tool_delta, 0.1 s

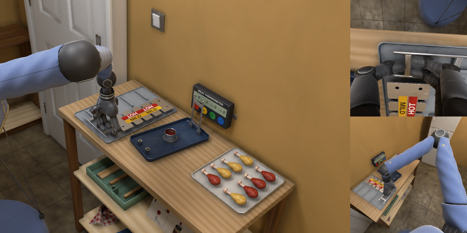R -218 1097 1406, 0 100 1, -68 -1 74, 9, tips 0 -18 158, 15 14 159, -15 14 159. Base. Camera 1103, 4 58 81, 100 -6 0

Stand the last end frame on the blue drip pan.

R500500501500500500491t500512495i500490496m500491496
